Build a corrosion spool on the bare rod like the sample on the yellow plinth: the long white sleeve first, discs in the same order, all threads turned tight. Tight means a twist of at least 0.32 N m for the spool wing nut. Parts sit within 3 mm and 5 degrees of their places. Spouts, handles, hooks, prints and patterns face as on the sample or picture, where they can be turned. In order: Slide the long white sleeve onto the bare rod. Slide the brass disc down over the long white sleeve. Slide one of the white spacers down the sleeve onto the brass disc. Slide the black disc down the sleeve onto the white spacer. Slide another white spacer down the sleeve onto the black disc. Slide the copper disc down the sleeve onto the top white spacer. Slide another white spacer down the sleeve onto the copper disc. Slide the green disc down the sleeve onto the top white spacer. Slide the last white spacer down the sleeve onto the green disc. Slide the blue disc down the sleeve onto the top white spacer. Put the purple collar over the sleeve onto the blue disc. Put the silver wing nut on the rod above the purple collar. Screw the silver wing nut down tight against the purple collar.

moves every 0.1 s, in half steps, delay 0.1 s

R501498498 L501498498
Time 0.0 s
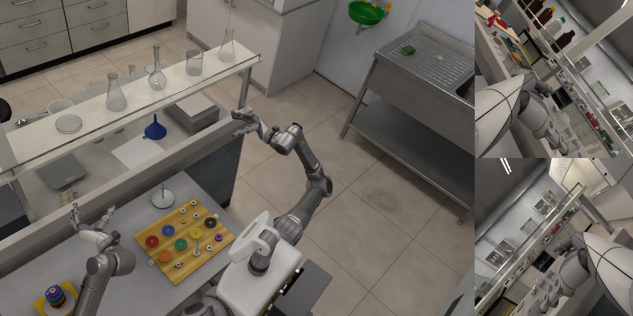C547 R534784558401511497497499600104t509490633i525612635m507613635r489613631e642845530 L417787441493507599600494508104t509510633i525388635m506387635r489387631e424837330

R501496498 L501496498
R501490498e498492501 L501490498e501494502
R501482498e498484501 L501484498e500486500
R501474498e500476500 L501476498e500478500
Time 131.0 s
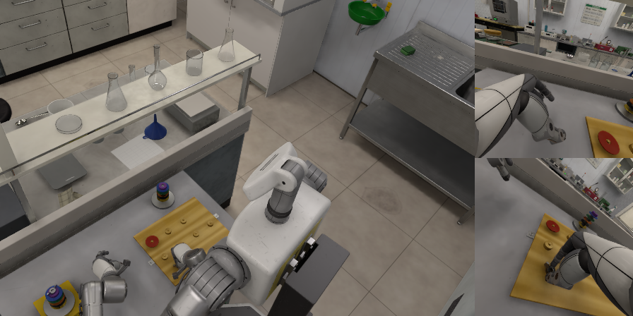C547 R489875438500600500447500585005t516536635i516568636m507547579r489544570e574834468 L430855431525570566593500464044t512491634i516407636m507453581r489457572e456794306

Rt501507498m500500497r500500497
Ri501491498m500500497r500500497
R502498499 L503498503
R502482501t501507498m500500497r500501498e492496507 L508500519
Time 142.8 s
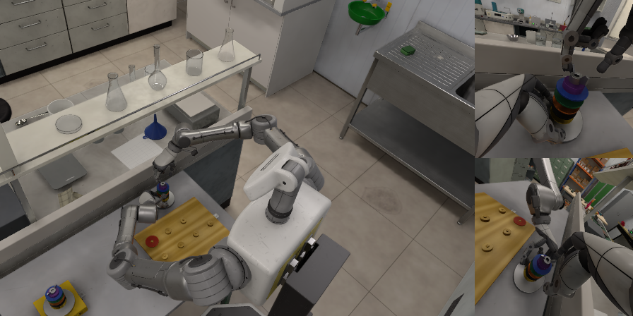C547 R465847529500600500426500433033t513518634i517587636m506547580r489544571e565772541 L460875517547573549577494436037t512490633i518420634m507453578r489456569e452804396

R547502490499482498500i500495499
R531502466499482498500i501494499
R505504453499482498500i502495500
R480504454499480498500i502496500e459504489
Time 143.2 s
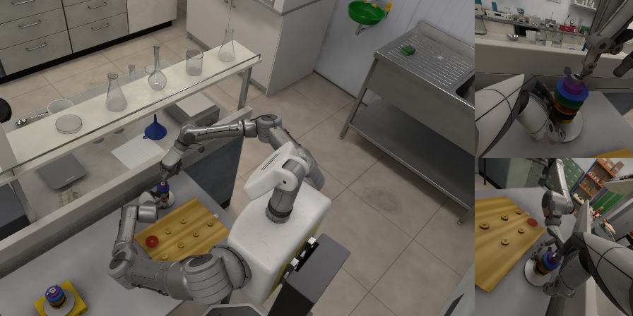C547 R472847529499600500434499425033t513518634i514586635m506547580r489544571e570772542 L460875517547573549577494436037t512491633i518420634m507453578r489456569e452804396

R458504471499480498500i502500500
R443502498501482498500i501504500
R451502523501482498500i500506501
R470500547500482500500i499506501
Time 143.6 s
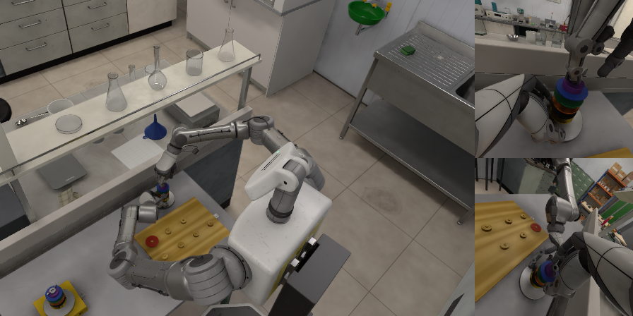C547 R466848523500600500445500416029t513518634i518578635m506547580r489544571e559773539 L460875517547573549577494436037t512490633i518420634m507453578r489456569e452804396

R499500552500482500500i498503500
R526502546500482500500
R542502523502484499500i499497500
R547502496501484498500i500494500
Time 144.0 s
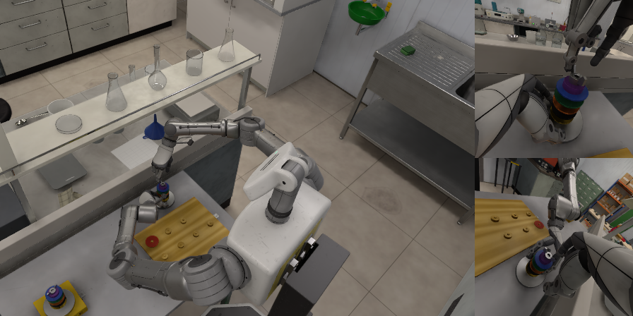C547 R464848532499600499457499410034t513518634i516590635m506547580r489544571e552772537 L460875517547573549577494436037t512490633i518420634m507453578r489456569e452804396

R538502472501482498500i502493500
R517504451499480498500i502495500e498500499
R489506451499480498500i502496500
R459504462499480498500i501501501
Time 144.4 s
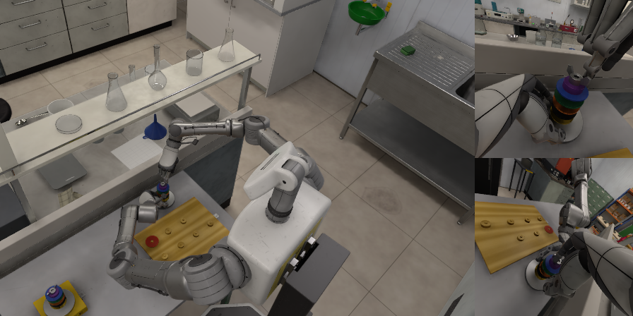C547 R470847528499600500468500405030t513517634i516580635m507547580r489544571e556772539 L460875517547573549577494436037t512490633i518420634m507453578r489456569e452804396

R456502478499484498500i500504501
R474502489i500506501
Ri499506500
R500500500
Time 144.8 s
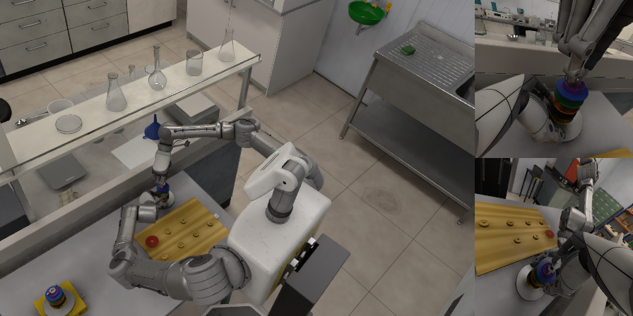C547 R463848523500600500479500402030t513518634i517581636m506547580r489544571e547773534 L460875517547573549576494436037t512490633i518420634m507453578r489456569e452804396

Ri499503500
R499502498500498500500t501504500i499500500
R499504498500494500500t501508500
R499504496500490500500t502510500
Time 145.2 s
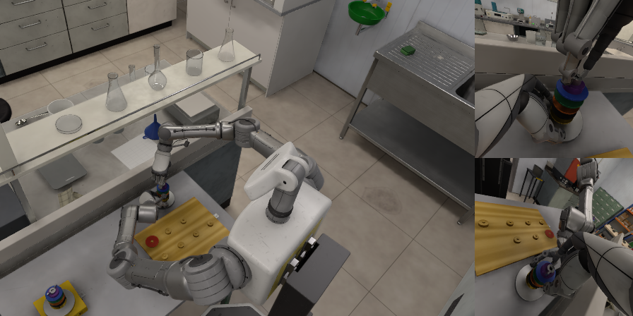C547 R463848522500600500479500402031t513519634i516585636m506547580r489544571e546773534 L460875517547573549576494436037t512490633i518420634m507453578r489456569e452804396

R499502496500488500500t500501499i501496499 L501526496499500504500
R499502496500488500500t500505499i501489499m500500498r500500499
R499502496500488500500t500501500i500497500m501500500r500500501
R499502496501488498500i499497500m500500501
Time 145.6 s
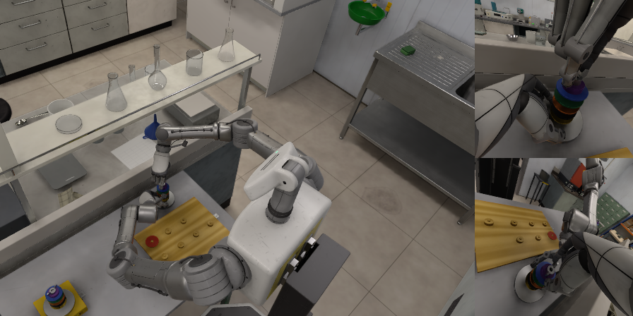C547 R463848522499600500487500401022t514526634i517580635m506547580r489544571e544773532 L460875517547573549576494436037t512490633i518420634m507453578r489456569e452804396

R499502496502488499500t500502500i499496500m500500501r500500501
R499502496500490500500t500503500i500496500
Ri500496500
Rt499500500i501499500
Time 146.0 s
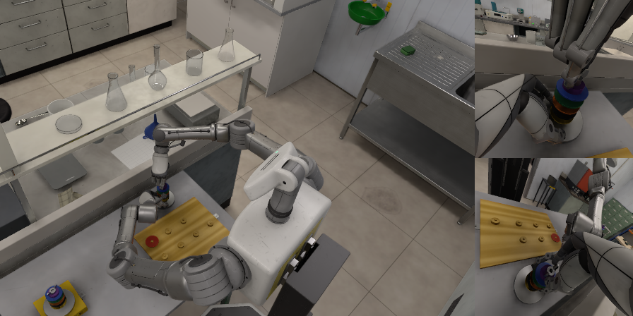C547 R463849521500600500495500400017t515528634i516576635m507547580r489544572e541773531 L460875517547573549576494436037t512490633i518420634m507453578r489456569e452804396

Rt500506499i501492499m500500498r500500498
Rt500500501i500499500m500501500r500500499
Rt500502500i499497500m500500501
Rt500503500i499497500r500500501
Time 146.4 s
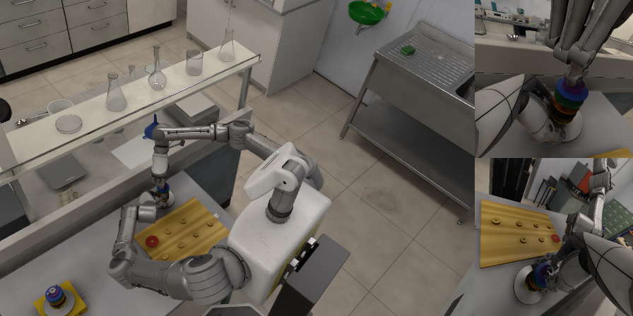C547 R463849521500600500496500400012t515531634i517571635m507547579r489544571e541773531 L460875517547573549576494436037t512490633i518420634m507453578r489456569e452804396

Rt501505500i500496500
Ri501496500
Rt501505500i501495500
Rt501506500i500495500
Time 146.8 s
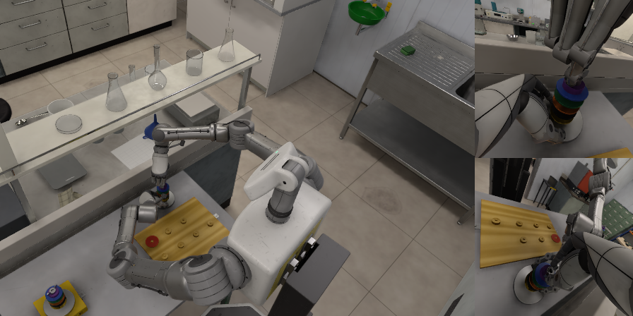C547 R463849521500600500496500400008t516533635i517569635m507547580r489544571e541773531 L460875517547573549576494436037t512490633i518420634m507453578r489456569e452804396

Rt500501500i500494500
Rt501506498i501495498
Rt502513496i502489496m500500497r500500497
Rt502520494i502484494
Rt502520493i502483494m500500496r500500497
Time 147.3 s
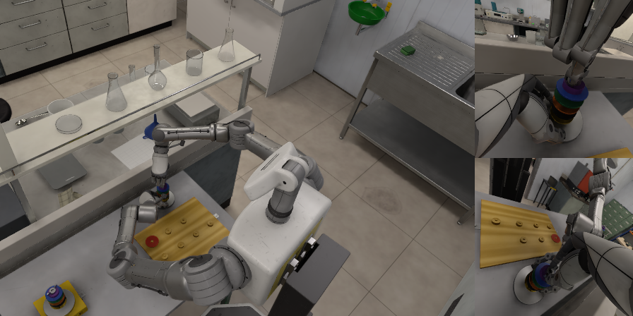C547 R463849521500600500496500400006t516534635i517566635m507547580r489544571e541773531 L460875517547573549576494436037t512490633i518420634m507453578r489456569e452804396

R501502502500522500500t502519494m500500497r500500497
R501504502500560500500t502518494m500500497r500500497e561504530
R502504501500588500500t502518494m500500497r500500497
R502504501500596500500t501518494m500500497r500501497
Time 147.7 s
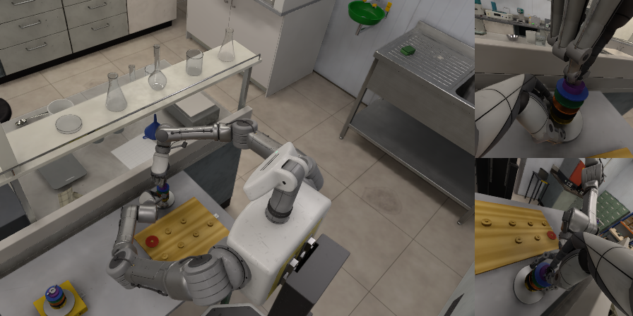C547 R463849521500600501477501403004t516536634i517566635m507547575r489544566e547773534 L460875517547573549576494436037t512490633i518420634m507453578r489456569e452804396

R501504504498598501500t501518494m500500497r500501497
R502504501499596502500t501517494m500500497r500501497
R502504499499594502500t501517494m500500497r500501497e575548498
R501504498499596502500t501517494m500500497
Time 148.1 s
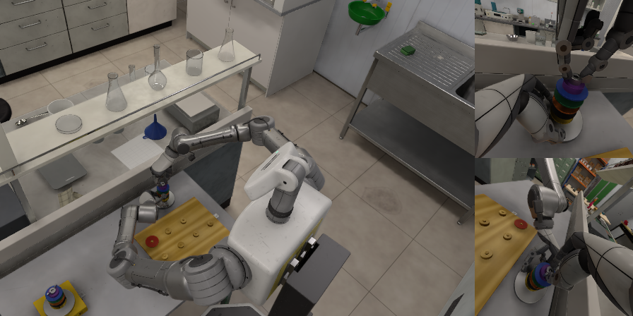C547 R463849521502600501420502440004t516537634i517566635m507547572r489545562e564773540 L460875517547573549576494436037t512490633i518420634m507453578r489456569e452804396

R499504498501598502500t500513496i502486495m500501498r500501499e549602456
R499504498501598504500t499506499i501492498m500501500r500501501
R499504498501600504500t499506499i501493498m500500502r500500503
R499504498502600501500t499507498m500499504r500499503
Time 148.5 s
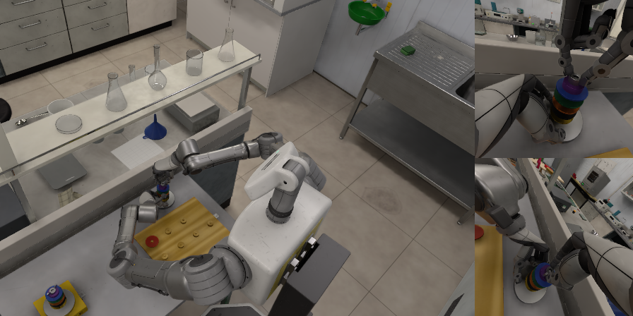C547 R463848521501600500400501506004t516536634i517566635m507548569r489546561e575792533 L460875517547573549576494436037t512490633i518420634m507453578r489456569e452804396

R499504498502600499500t500508498r500499503
R498504499502600499500t500509497i502490497e444560425
R498504499502600499500t500510497i502489497
R498504499502598499500t500508498i501492498
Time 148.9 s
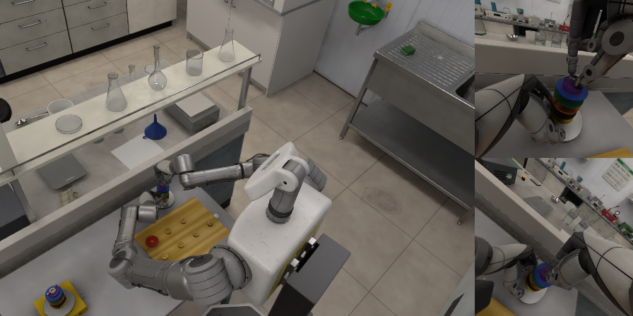C547 R463849521500600499423501563004t516536634i517566635m507547572r489545564e568808518 L460875517547573549576494436037t512490633i518420634m507453578r489456569e452804396

R498504499502598499500t500509498i500493498e414526423
R498504499502600499500t500509498m500500501
R498504499501582498500t500509498r500499501e423498446
R499504498501544498500t500509497
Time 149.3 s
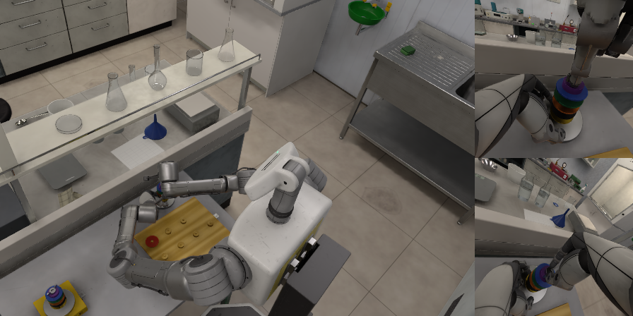C547 R463849521499600499483501599005t516535635i517565635m507547573r489545565e552814502 L460875517547573549576494436037t512490633i518420634m507453578r489456569e452804397

Rt500509498
Rt500508498
Rt500508498
R498504501500512500500t500508498
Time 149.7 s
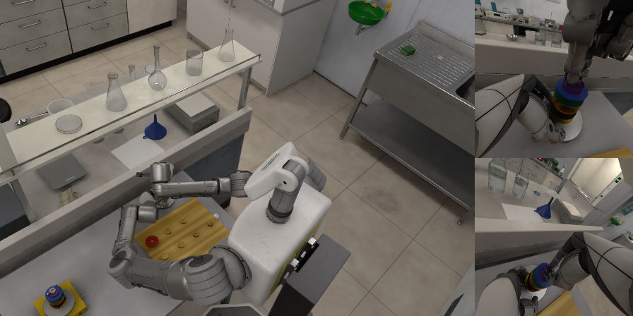C547 R463849521500600500511500599005t516535635i517566635m507547573r489544566e547813499 L460875517547573549576494436037t512490633i518420635m507453578r489456569e452804397

R498502501500536500500t500508498
R494500502500556500500t500509498e436508413
R496502501500560500500t500509498e425512376
R497504497502538499500t500510497e448504409
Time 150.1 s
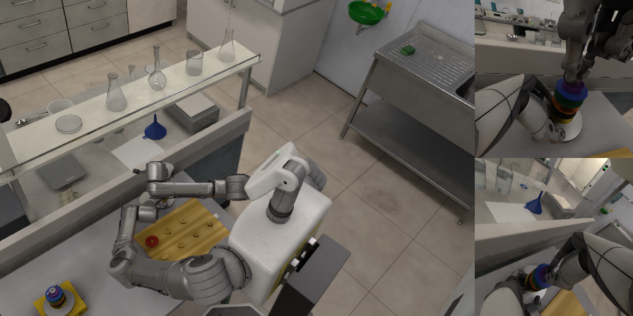C547 R463848521499600500532501595006t516534635i517565635m507547574r489544566e541814491 L460875517547573549576494436037t512490633i518419635m507453578r489456569e452804396

Rt500510497
R498504501502504499500t500509497
Rt500509498
R499502502500510500500t500509498e485494486
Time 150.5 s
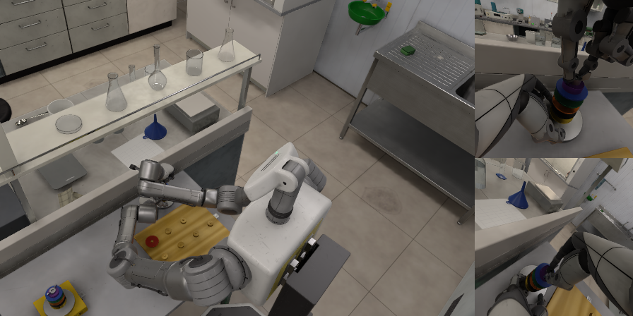C547 R463849521500600500547500588005t516535635i517566635m507547574r489544566e535815480 L460875517547573549576494436037t512489633i518419635m507453578r489456569e452804397

R497500505500546500500t500509498e440472439
R498504501500564500500t500510497e416454421
R496504495499542498500t500512497i500496499
R498504499t500510497i500494498
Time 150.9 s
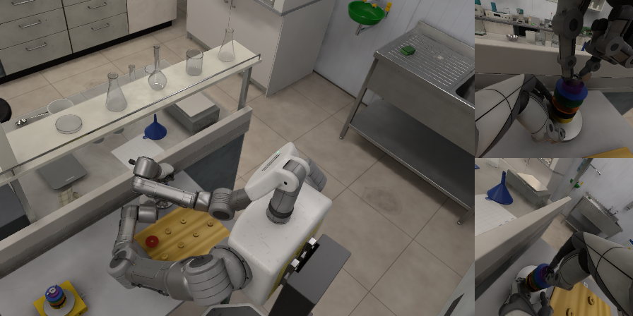C547 R463848521499600500564501577006t516534635i518564635m507547574r489544566e526811470 L460875517547573549576494436037t512489633i518419635m507453578r489456569e452804397

Rt500509498i500492498
Rt500509498
R498504501500498500500t500507498i500495499
R498504501500472500500t500503499i500498499e527522515
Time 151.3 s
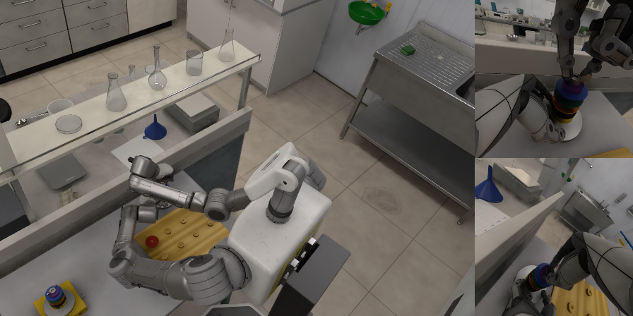C547 R463848521500600500572500570005t516535635i518565635m507547574r489544566e524809469 L460875517547573549576494436037t512489633i518419635m507453578r489456569e452804397

R499502502501446502500t500499500i500500499e559540537
R501496502501444502500i500500499e562538546
R502490501498454501500t500498500i500501500e549524546
R502478501498460499500t500498500i500502501e538516537
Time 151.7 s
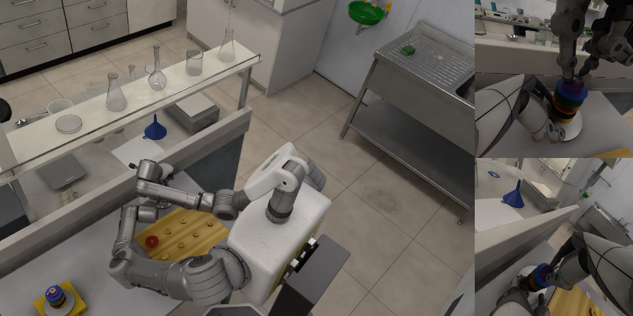C547 R463848521500600501548499588006t516535635i518566635m507547574r489544566e533815474 L460875517547573549576494436037t512489633i518419635m507453578r489456569e452804397

R502470501500458500500t499495500i499505501m500500502r500500503e534512530
R501480504500436500500m500499504r500499504e555520536
R501494504498412501500t500498500m499500505r500499504e578524552
R503500503498398501500m499500502e594518570
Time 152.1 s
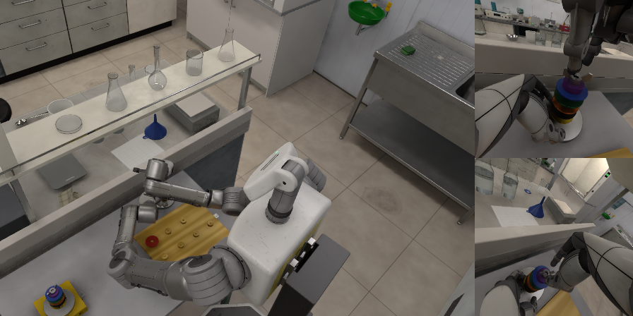C547 R463843521500600501513499599012t515530635i517570636m507547576r489544568e543819482 L460875517547573549576494436037t512490633i518419635m507453578r489456569e452804396

R503500503498396501500m500500502e596504584
R501502502498394501500m500500502r500500501
R501502502498394501500e582478586
R501500502499396502500
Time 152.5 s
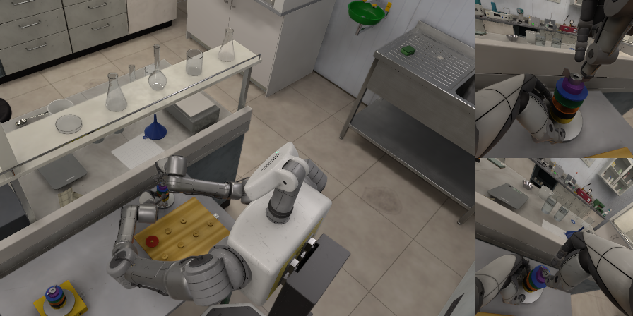C547 R463843521501600501441500581013t515530635i517571636m507546579r489543571e561820498 L460875517547573549576494436037t512489633i518419635m507453578r489456569e452804396

R501500502497396503500
R501500504496396501500
R499498504496396501500
R499498504496396501500
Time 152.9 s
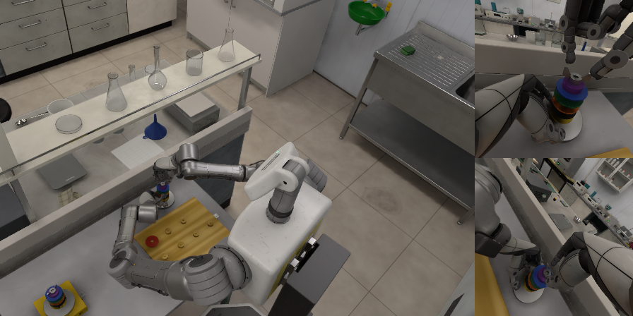C547 R463844520501600502402501518013t515530635i517572636m507547580r489543571e573811516 L460875517547573549576494436037t512489633i518419635m507453578r489456569e452804396

R497498505496396501500
R497498505496396501500e449422547
R497496503496402501500
R497500503496424501500
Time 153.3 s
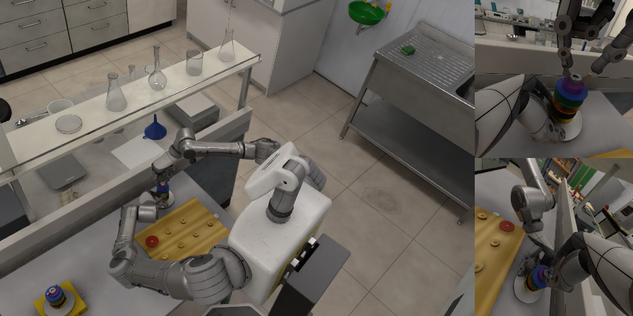C547 R464844521500600502417501444013t515530635i517572636m507547580r489543571e569793531 L460875517547573549576494436037t512490633i518419635m507453578r489456569e452804396

R498508501498452499500
R498518501498472499500
R499522502499484498500
R499522502500492500500
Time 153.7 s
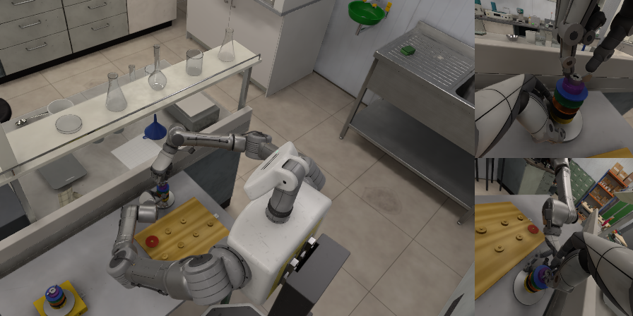C547 R463846521500600500446500416013t515530635i517572636m507547580r489543571e560788531 L460875517547573549576494436037t512490633i518420635m507453578r489456569e452804396

R500516500
R500510500
hold
hold
